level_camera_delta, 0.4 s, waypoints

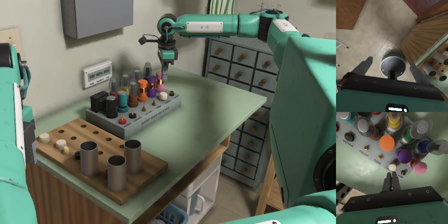R 18 521 1219, 0 100 0, -16 0 99, 3. L -249 407 461, 0 100 0, 14 0 99, 110. Base. Camera 1572, 3 49 87, 100 -6 0

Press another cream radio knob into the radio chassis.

R448456449500505500539 L500500500500500500500 B500500500
